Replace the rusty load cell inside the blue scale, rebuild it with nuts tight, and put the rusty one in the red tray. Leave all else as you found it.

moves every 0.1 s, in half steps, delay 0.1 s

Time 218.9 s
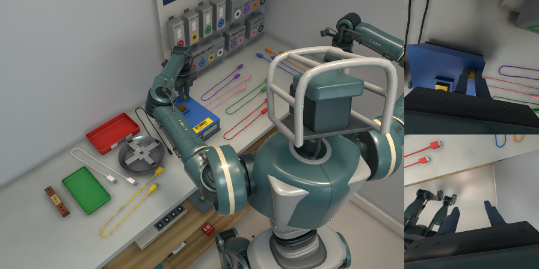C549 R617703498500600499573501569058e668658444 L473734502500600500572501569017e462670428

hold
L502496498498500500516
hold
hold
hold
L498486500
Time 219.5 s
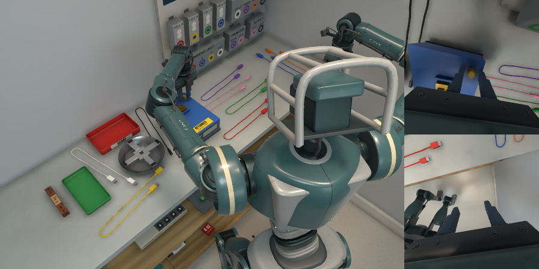C549 R617703498500600499573501569058e668658444 L474733502500600499572501569033e462670428

L500464498
L500444482e485462482
L500436451
L499444422
L499462403
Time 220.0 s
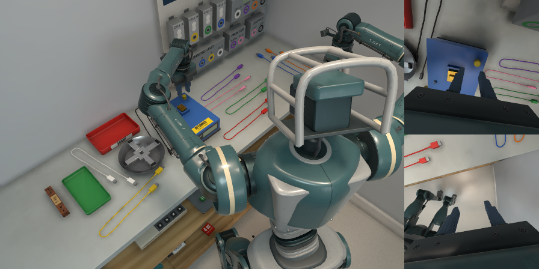C549 R617703498500600499573501569058e668658444 L474722495499600499572501569033e458663424

L500480398500502500500
L501492394
L502502390
L500512389e449500417
L501522394498500498500e454508420
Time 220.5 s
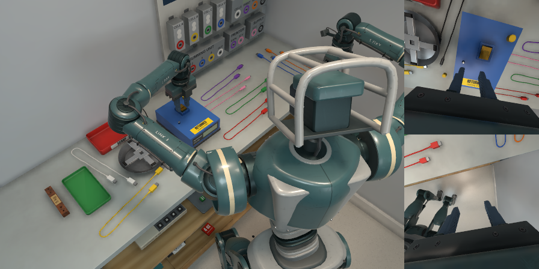C549 R617703498500600499573501569058e668658444 L474718467499600500573501569033e441657403

L501530394e458518421
L499542400
L500554406
L501568418
L500580434
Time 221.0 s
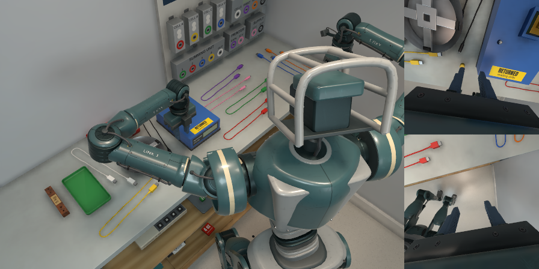C549 R617703498500600499573501569058e668658444 L474731439500600500573500569033e429665380

L499576459
L499560477
L500538492
L500518498
hold
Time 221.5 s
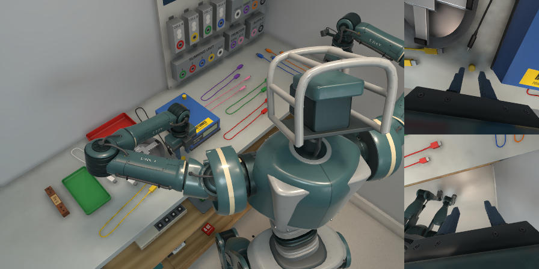C549 R617703498500600499573501569058e668658444 L474744433500600499573500569033e428670377

hold
hold
L500516502e501496506
L499534504
L500540502
L500532500e499522504
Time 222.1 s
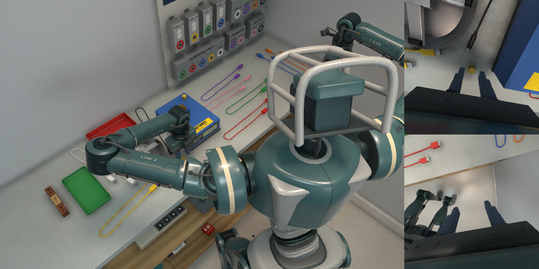C549 R617703498500600499573501569058e668657444 L474749433500600499573500569033e428671379

L500518500502500500500e498522498
Le498508498
hold
hold
L500500500500500500467
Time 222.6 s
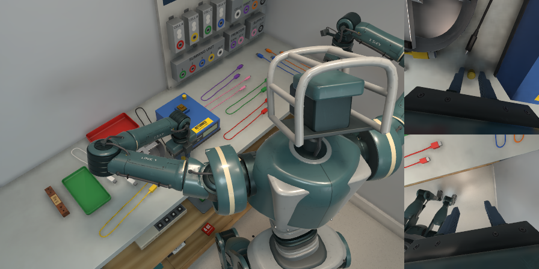C549 R617703498500600499573501569058e668657444 L474752433500600500573500569033e428673379

hold
hold
hold
hold
hold
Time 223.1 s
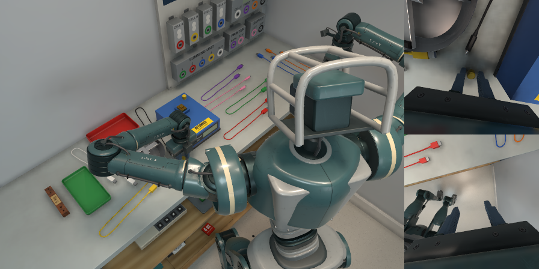C549 R617703498500600499573501569058e668657444 L474752433500600500573500569022e428673379

hold
hold
L500496500
L500470500
L499440506
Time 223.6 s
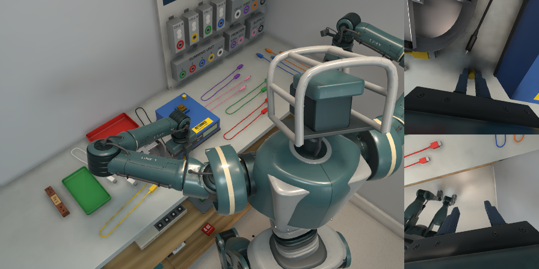C549 R617703498500600499573501569058e668657444 L474751433500600500573500569017e428673379

L497416524
L496408546
L493414570498500500500
L491428586e524462560
L489450598e530468570
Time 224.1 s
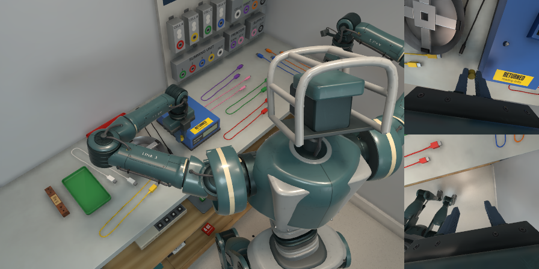C549 R617703498500600499573501569058e668658444 L473728447500600499573500569017e431665385

L488466600e534474571
L489494577
L491510549
L495514523
L498508508
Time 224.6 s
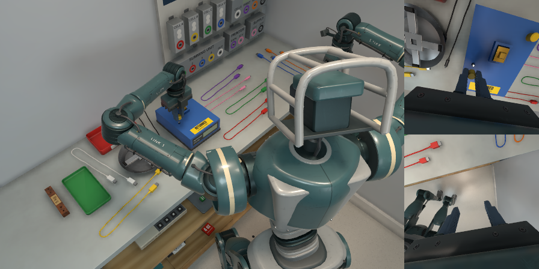C549 R617703498500600499573501569058e668658444 L470725464500600499573500569017e436662397

L500506500500498500500
L502504498
hold
L500500498
hold
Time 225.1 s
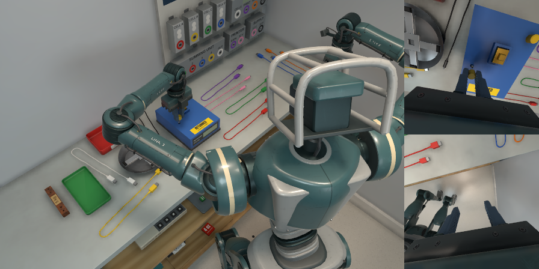C549 R617703498500600499573501569058e668658444 L470726465500600499572500569017e437663398

hold
L497508503
L494518507500500502500
L496528507
L499532504
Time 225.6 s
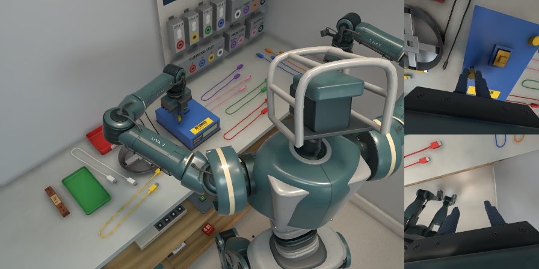C549 R617703498500600499573501569058e668658444 L470729465500600499572501569017e437663399

L500532500
L500528498
L500526500
L500532500
L498534498
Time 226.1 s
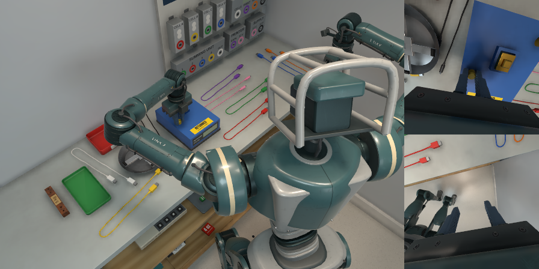C549 R617703497499600499573501569058e668658444 L470734466499600500572501569017e437666400

hold
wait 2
L498520498
L498510498
L500502500
L500498500
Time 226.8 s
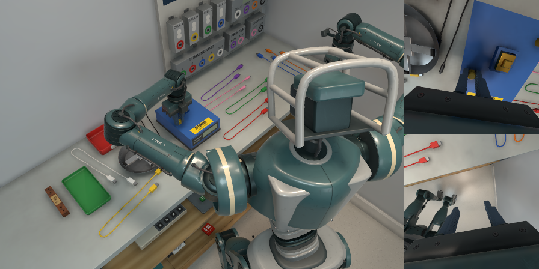C549 R617703498500600499573501569058e668658444 L470734466499600500572501569017e437666400

L500496500
hold
hold
L500496500500500500521
hold
hold
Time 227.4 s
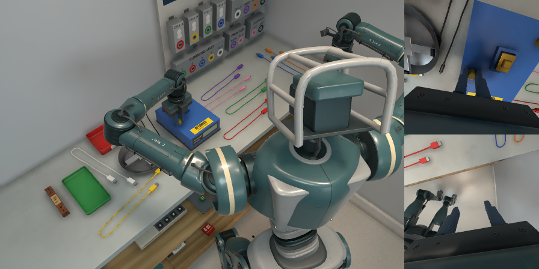C549 R617703498500600499573501569058e668658444 L470733466500600500572501569022e437666400

hold
hold
hold
L500488500
L500466500
L487458483
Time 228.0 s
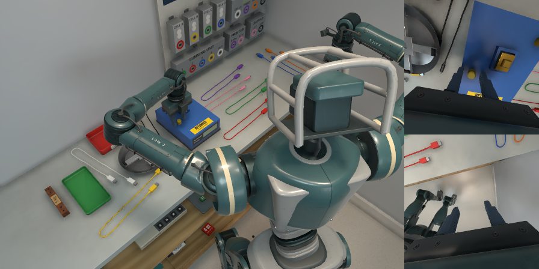C549 R617703498500600499573501569058e668658444 L470732466500600499572501569038e437665400

L463472453e475492445
L442496430e464506420
L435514422500502500500e464520410
L433528422
L435532422
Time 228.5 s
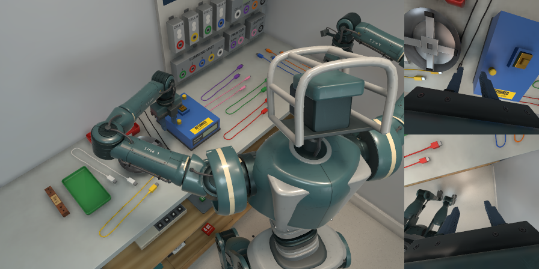C549 R617703498500600499573501569058e668658444 L460728453500600500572501569038e430665384

L437534425
L439534425
L447532435
L459524452
L477514474
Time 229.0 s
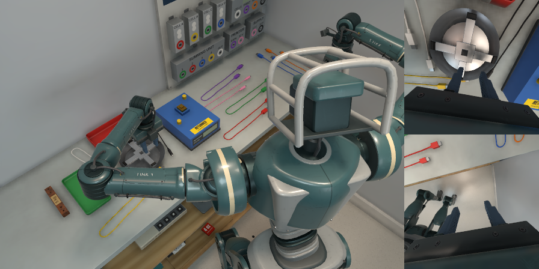C549 R617703498500600499573501569058e668658444 L444736434500600500573500569038e426676361

L490506490
L498502498
hold
hold
L500524498
L498546498498502500500
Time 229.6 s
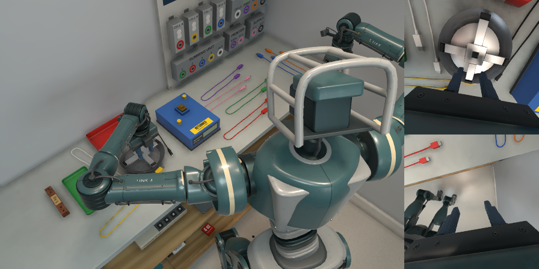C549 R617703498500600499573501569058e668658444 L441738430500600499573501569038e427678357

L498548498
L500538500
L500522500
hold
hold
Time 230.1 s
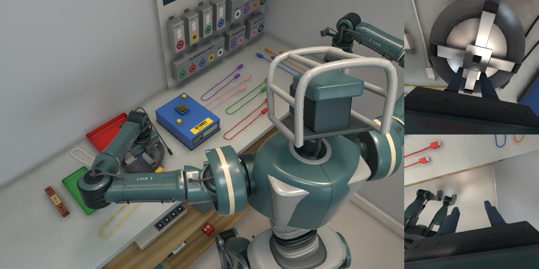C549 R617703498500600499573501569058e668658444 L441748430500600498573501568038e426678358

hold
L500500500500500500462
hold
hold
hold
hold
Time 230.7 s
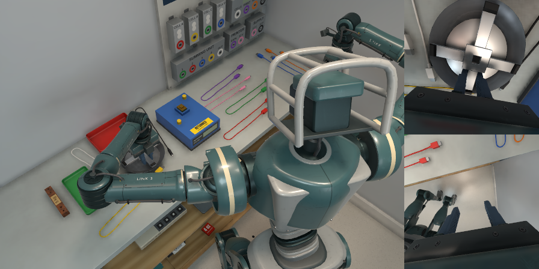C549 R617703498500600499573501569058e668658444 L440748430500600499573501568020e427678358

hold
L502484500
L503458503
L516438520
L539432547e500466547
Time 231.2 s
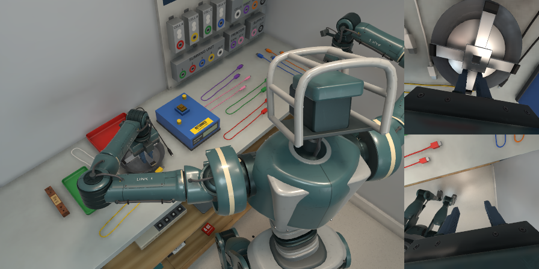C549 R617703498500600499573501569058e668658444 L441744430500600498573501568019e427678358

L556440570502500500500
L564448580
L568458580
L568462580
L570466583
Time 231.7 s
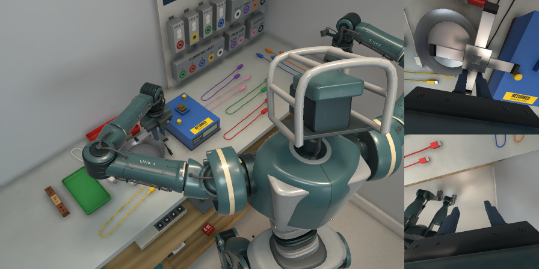C549 R617703498500600499573501569058e668658444 L456729449500600499573501568019e430667382

L570470583502498498500e539468593
L570476583e546470590
L568482580e553474587
L559492568
L538504549
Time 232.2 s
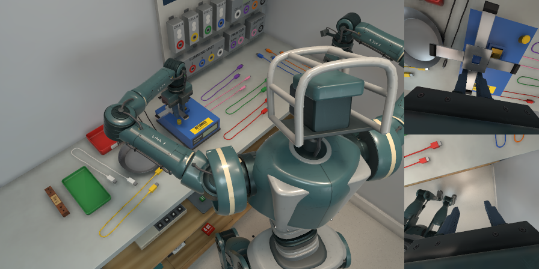C549 R617703498500600499573501569058e668658444 L474722470500600499573501569019e442660406

L520508529
L508506512
hold
L500502498
hold
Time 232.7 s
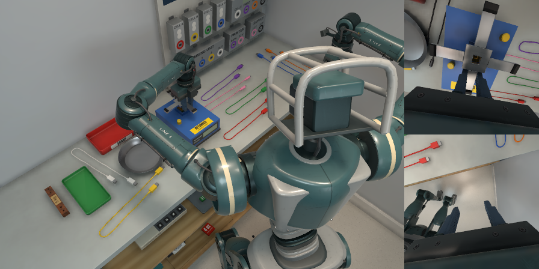C549 R617703498500600499573501569058e668658444 L478724476500600500573500569019e444660409

hold
hold
L498516500502500502500
L498534500
L498538500
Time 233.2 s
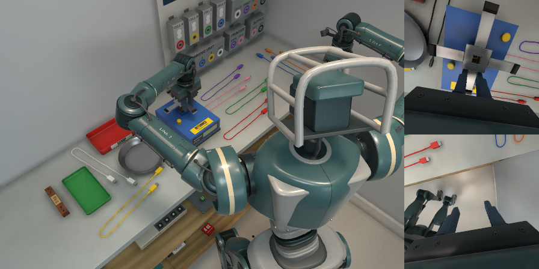C549 R617703498500600499573501569058e668658444 L478725476500600500573500569019e444661409

L498526500500498502500
L500514500
hold
L500504500
hold
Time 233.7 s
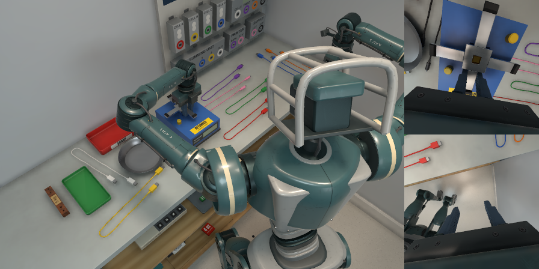C549 R617703498500600499573501569058e668658444 L478731476498600500572501569019e444663410

L500506500500500498510
hold
hold
hold
L500494498
L500470500
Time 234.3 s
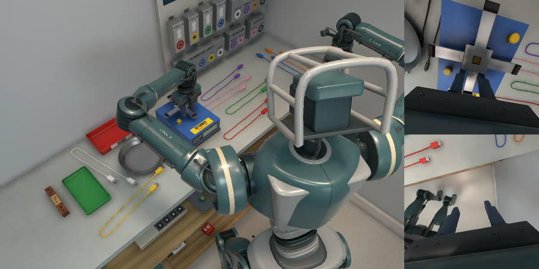C549 R617703498500600499573501569058e668658444 L478732476499600500572500569029e444663410

L500442500
L493418494502502498500
L479416485505504495500
L452452467509508486500
L425496451514512481500
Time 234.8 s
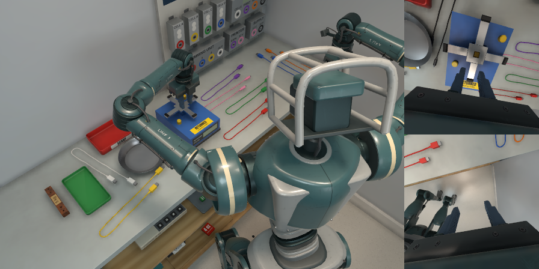C549 R617703498500600499573501569058e668658444 L476716474501600502573498568029e442658406

L410524441517512477500
L413532440520512476500
L417532441518514475500
L415536438518514475500
L413536440515514477500
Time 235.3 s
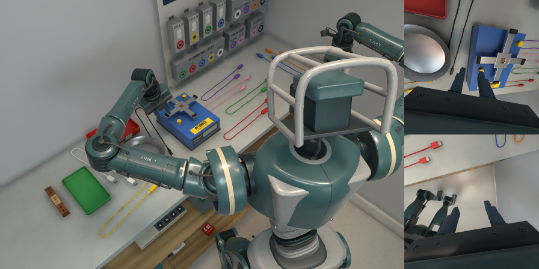C549 R617703498500600499573501569058e668658444 L453721458525595518577470556029e427673371

L413536438516514475500
L415536438516514475500
L417536439514512474500
L417536439514514474500
L417538439514514474500
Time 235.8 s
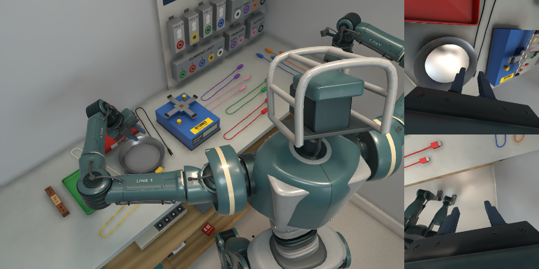C549 R617703498500600499573501569058e668658444 L433729443546585526573447543029e427679356

L419538439512514474500
L424536444509514475500
L436528455509510479500e496504546
L454518467507508487500e496504544
L477508483503504495500e498502526
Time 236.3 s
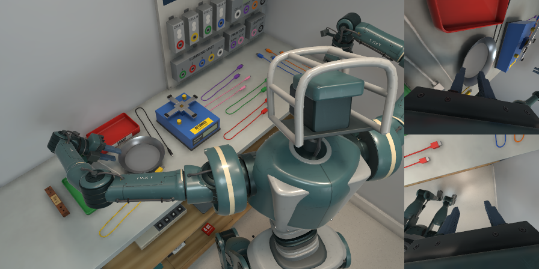C549 R617703498500600499573501569058e668657444 L412739428569567528561426527029e426681363

hold
L502500500500500500500
hold
hold
hold
L507516506502500500491
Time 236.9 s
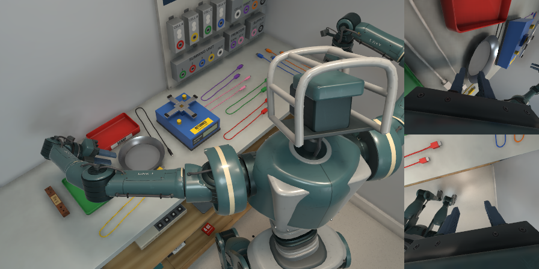C549 R617703498500600499573501569058e668658444 L410740426570566528560425526029e426682364

L516532512
L522538513
L522532511
L523524509
L521518509
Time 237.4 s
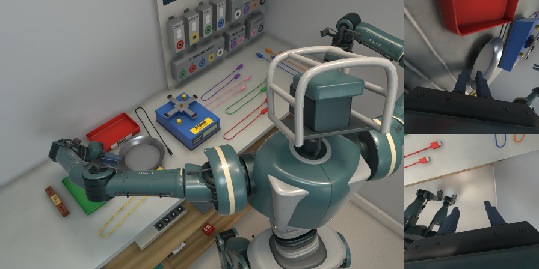C549 R617703498500600499573501569058e668658444 L415747429570565528560424525020e426683364

L511510505
L502504500
hold
hold
L502504500500500500480
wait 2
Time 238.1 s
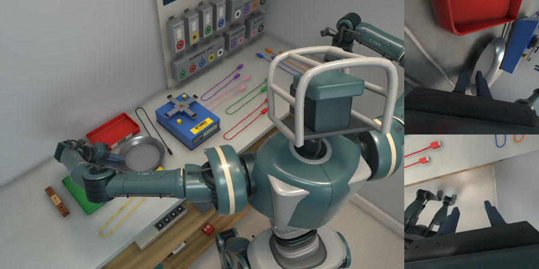C549 R617703498500600499573501569058e668658444 L417749430570566529561425525016e426683364

hold
hold
hold
L498486498
L498460500500498500500
